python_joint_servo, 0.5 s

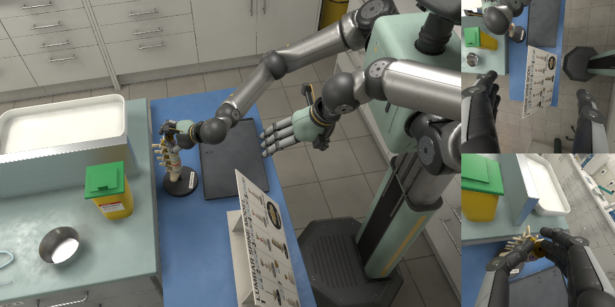R joints 55 17 -67 82 4 -95 133, 737 -139 288, 66 -49 -58, -15 -83 53, 10, tips 0 -16 145, 23 12 146, 0 12 146, -23 17 147. L joints 1 143 34 138 -33 38 -172, 394 147 541, 25 -26 -93, -97 -4 -25, 126, tips 0 76 145, 23 -74 147, 0 -74 147, -23 -74 147. Torso joints 933. Base. Camera 572 718 1274, -3 -61 -79, -99 10 -4
right.servo_j([0.966, 0.294, -1.166, 1.427, 0.061, -1.663, 2.324])
right.gripper.move(0.010)
right.move_thumb(0.000, -0.016, 0.145)
right.move_index(0.023, 0.012, 0.146)
right.move_middle(0.000, 0.012, 0.146)
right.move_ring(-0.023, 0.017, 0.147)
left.servo_j([0.024, 2.492, 0.585, 2.400, -0.579, 0.661, -3.005])
left.gripper.move(0.126)
left.move_thumb(0.000, 0.076, 0.145)
left.move_index(0.023, -0.074, 0.147)
left.move_middle(0.000, -0.074, 0.147)
left.move_ring(-0.023, -0.074, 0.147)
torso.move(0.933)
base.move(0.000, 0.000, 0.000)

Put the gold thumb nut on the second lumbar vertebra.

right.servo_j([0.963, 0.291, -1.175, 1.412, 0.066, -1.649, 2.329])
right.gripper.move(0.009)
right.move_middle(0.000, 0.011, 0.146)
right.move_ring(-0.023, 0.017, 0.148)
left.servo_j([0.021, 2.494, 0.585, 2.398, -0.578, 0.661, -3.006])
